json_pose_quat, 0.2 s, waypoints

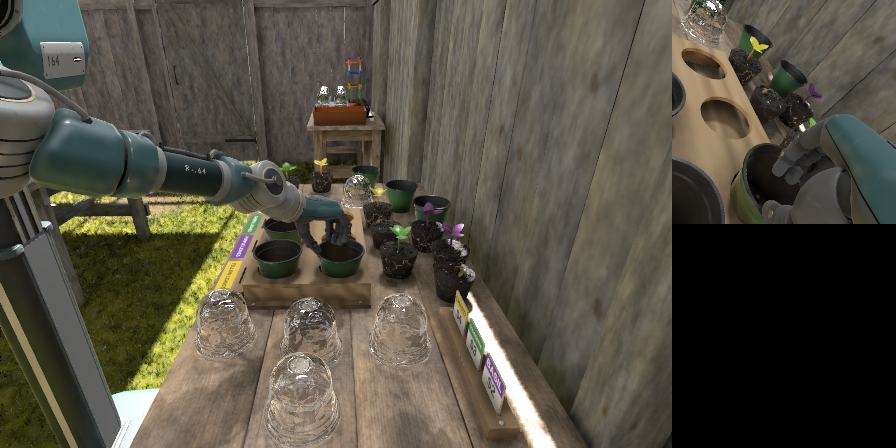R 559 -99 118, 19 18 -96, 74 61 27, 23, tips 15 28 125, 21 66 125, 4 66 125, -12 66 121, -28 68 109. Base. Camera 526 -764 470, 8 90 -43, 100 -9 -1
{"arm": {"position": [0.559, -0.099, 0.118], "rotation": [0.049, 0.421, 0.897, 0.126], "gripper": 0.023, "thumb": [0.015, 0.028, 0.125], "index": [0.021, 0.066, 0.125], "middle": [0.004, 0.066, 0.125], "ring": [-0.012, 0.066, 0.121], "little": [-0.028, 0.068, 0.109]}, "base": [0.000, 0.000, 0.000]}

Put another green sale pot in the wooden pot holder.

{"arm": {"position": [0.574, -0.050, 0.135], "rotation": [0.047, 0.429, 0.894, 0.120], "index": [0.021, 0.065, 0.125], "middle": [0.004, 0.067, 0.125]}}
